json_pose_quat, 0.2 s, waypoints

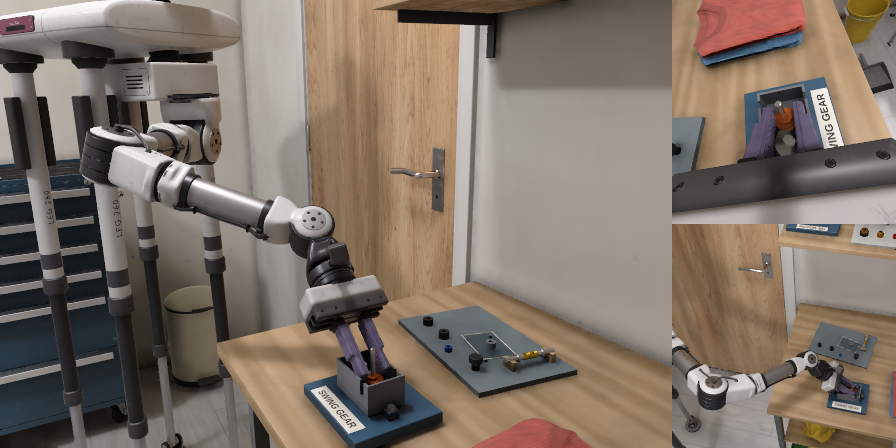R 869 -336 67, 65 -40 -64, -52 -85 0, 21. Base. Camera 1163 -903 428, -50 83 -25, 86 51 -3
{"arm": {"position": [0.869, -0.336, 0.067], "rotation": [0.116, 0.873, -0.244, 0.407], "gripper": 0.021}, "base": [0.000, 0.000, 0.000]}

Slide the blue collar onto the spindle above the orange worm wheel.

{"arm": {"position": [0.869, -0.336, 0.085], "gripper": 0.027}}
